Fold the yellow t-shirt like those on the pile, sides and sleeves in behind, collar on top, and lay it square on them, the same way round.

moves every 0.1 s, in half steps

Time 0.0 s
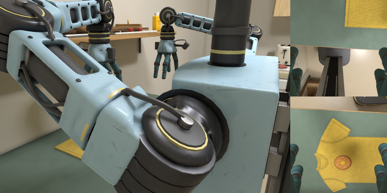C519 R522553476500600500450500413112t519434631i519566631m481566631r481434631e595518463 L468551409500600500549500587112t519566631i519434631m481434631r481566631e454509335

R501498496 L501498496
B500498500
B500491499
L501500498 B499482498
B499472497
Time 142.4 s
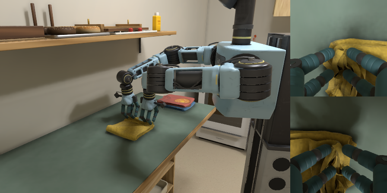C519 R481624526513599510552485584014t519482629i519513628m481512628r481488628e539546553 L505624511501598518448515416015t519518629i519487628m481485628r481514628e514550428

R515496520508500496500i500503502m500503502r500497502 L515496520508500496500t500500501i500498501m500498501
R513492519507500495500t500499501i500503502m500503502r500497502 L515494517507500495500i500498502r500502502
R513488516505500497500 L513490516505500497500m500498501r500502501
R511480512m500502501r500498501 L510480510t500506501i500490502m500491502r500509502
R506470505i500501501 L506470505t500508501i500489501m500490502r500510501
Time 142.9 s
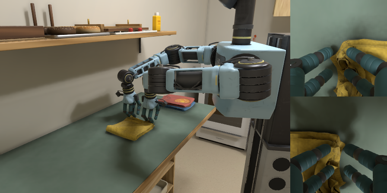C519 R483623530515598514552480583018t519482630i519516630m481515630r481485630e541545554 L507623515503598521448520417020t519519630i519483631m481482630r481518630e515550429

R503456497i500501501 L501456496r500509501
R498448490499500502500t500499501i500501501m500501501r500499501 L498448490499500502500
R498458490t500492501i500510501m500511501r500489501 L496458489
R498474493 L499474492
R501488496i500509500
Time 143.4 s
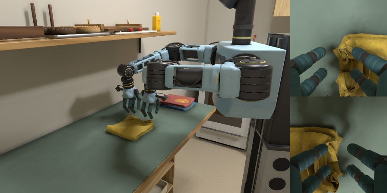C519 R483615529514598514552481583030t519476631i519522631m481523631r481478631e541542555 L507615514503598521448519417036t519526631i519474631m481474631r481526631e513546428

Rm500504500
hold
hold
R496476486497500500500t500494500i500506500m500506500r500494500 L494476485497500503500t500506500i500494500m500494500r500506500
R487454474495500503500t500489500i500510500m500511500r500489500 L487454474495500503500t500511500i500489500m500489500r500511500
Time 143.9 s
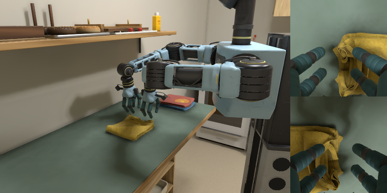C519 R482613528514598513552482584042t519471631i519529631m481529631r481472631e541542555 L506614514502598520448519417041t519529631i519471631m481472631r481528631e513545428

R476438457493500505500m500510500 L476438457492500506500
R469434443492500506500t500494500e477474474 L469434443491500505500
R460438432491500505500i500503500 L460438432491500505500
R455446425491500505500 L457446423491500505500
R452460420491500505500i500501500 L455460419491500505500
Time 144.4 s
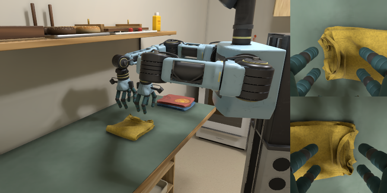C519 R475602517511599507552488584057t519463631i519536631m481537631r481463631e537537550 L499602502498599515448512416057t519537631i519463631m481463631r481537631e509538420

R452472417 L452472417
R453486418495500503500 L452486417495500503500
R455498419496500505500 L452498420496500502500
R458508425 L457508423496500502500
R463514431497500503500 L460514432496500502500
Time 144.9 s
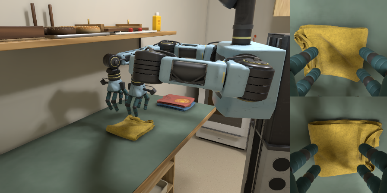C519 R466601502509600504552492585057t519463631i519537631m481537631r481463631e529538538 L490601487497599512447508415058t519537631i519463631m481463631r481537631e504535407

R470518442 L469518443
R475518454 L477518455
R484512472 L486514470
hold
R499502494
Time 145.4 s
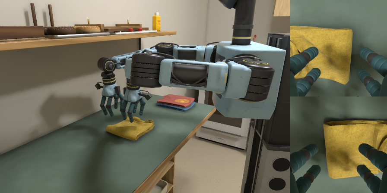C519 R462603495509600503552492585057t519463631i519537631m481537631r481463631e525540528 L486604480496599511447507415058t519537631i519463631m481463631r481537631e503536400

L501500498
hold
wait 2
R499504494 L499504494
R498508490 L496508489
R494514485 L493516484
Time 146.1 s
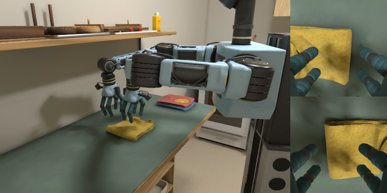C519 R461604494508600503552493585057t519463631i519537631m481537631r481463631e525540527 L485604480496599511447507415058t519537631i519463631m481463631r481537631e503536400

R491520482 L490520481
R489526478 L488526480501500498500
R489532478503500500500 L488530480
R490536481 L490536481
R493540484 L491540482503500500500
